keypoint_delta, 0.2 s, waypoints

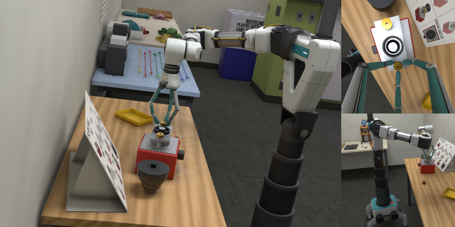R 58 595 1584, 0 100 0, -66 0 76, 33, tips 0 -22 199, 20 11 199, -20 12 200. Base. Camera 772, 5 33 94, 99 -14 0

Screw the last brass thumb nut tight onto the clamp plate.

R501498500520501558479501444t500500500i501500500m499500500 B500500500
